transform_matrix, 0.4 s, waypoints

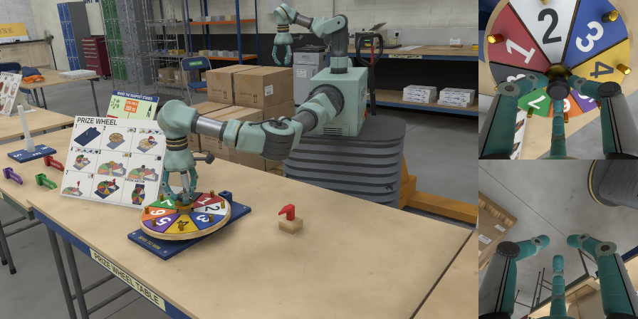R 383 -487 1130, 0 0 -100, 15 99 0, 30, tips 0 -23 147, 20 12 147, -20 12 147. L 354 645 904, 0 0 -100, -71 70 0, 33, tips 0 24 147, 21 -13 146, -21 -12 147. Base. Camera -232 1548 1404, 38 -86 -35, -92 -38 -6
right matrix: -0.988 0.154 -0.002 0.383 0.154 0.988 0.004 -0.487 0.003 0.003 -1.000 1.130; gripper: 0.030; thumb: 0.000 -0.023 0.147; index: 0.020 0.012 0.147; middle: -0.020 0.012 0.147
left matrix: -0.702 -0.713 0.002 0.354 -0.713 0.702 0.000 0.645 -0.001 -0.002 -1.000 0.904; gripper: 0.033; thumb: 0.000 0.024 0.147; index: 0.021 -0.013 0.146; middle: -0.021 -0.012 0.147
base: 0.000 0.000 0.000

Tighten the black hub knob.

right matrix: -0.988 0.154 -0.003 0.383 0.154 0.988 0.005 -0.487 0.003 0.005 -1.000 1.130; gripper: 0.031; index: 0.020 0.011 0.147; middle: -0.020 0.011 0.147
left matrix: -0.953 -0.304 -0.002 0.354 -0.304 0.953 -0.002 0.645 0.003 -0.002 -1.000 0.904; gripper: 0.014; thumb: 0.000 0.006 0.139; index: 0.000 0.001 0.135; middle: 0.003 0.001 0.133
